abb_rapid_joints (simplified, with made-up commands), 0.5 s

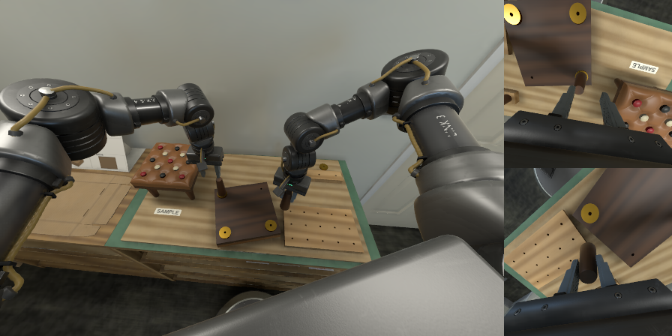R joints 101 33 -122 124 -64 -6 -141, 422 -241 192, 0 -1 -100, 67 74 0, 30. L joints 99 -4 -111 70 -72 16 144, 568 13 239, -1 0 -100, 35 94 0, 46. Torso joints 902. Base. Head -16 49. Camera 126 -22 745, 63 -18 -75, -27 -96 0
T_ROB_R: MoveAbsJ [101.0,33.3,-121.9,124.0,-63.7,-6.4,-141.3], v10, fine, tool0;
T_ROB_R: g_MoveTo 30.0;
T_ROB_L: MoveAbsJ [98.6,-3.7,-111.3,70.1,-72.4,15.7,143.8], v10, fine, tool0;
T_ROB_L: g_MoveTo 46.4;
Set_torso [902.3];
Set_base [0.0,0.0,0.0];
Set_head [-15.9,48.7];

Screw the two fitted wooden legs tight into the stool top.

T_ROB_R: MoveAbsJ [99.2,23.9,-119.9,126.4,-63.6,-8.1,-160.8], v150, fine, tool0;
T_ROB_R: g_MoveTo 0.0;
T_ROB_L: MoveAbsJ [95.2,-9.3,-112.4,59.1,-72.4,16.3,151.6], v100, fine, tool0;
Set_torso [901.0];
Set_base [0.1,0.0,0.0];
